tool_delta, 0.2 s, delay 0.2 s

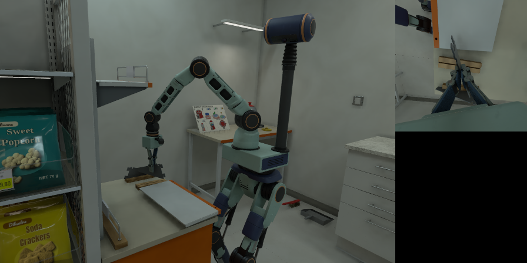R -227 475 1274, 0 100 0, -54 0 -84, 2. Base. Camera 585, 1 20 98, 100 -3 0

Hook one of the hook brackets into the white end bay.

R500501499499500536498 B500500500
